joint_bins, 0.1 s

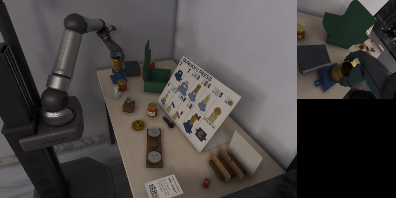R joints -50 41 17 67 -43 94 124, 424 403 148, 0 0 -100, 59 -81 0, 59, tips 15 8 124, 24 82 126, 7 82 126, -10 41 57, -22 42 51. Torso joints 555. Base. Camera 213 -826 731, 27 76 -59, 94 -33 1

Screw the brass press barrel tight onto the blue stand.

136 117 133 145 121 100 100 172 128 128 128 128 128 128 128 127 128 128 127 128 128 127 129 128 128 128 128
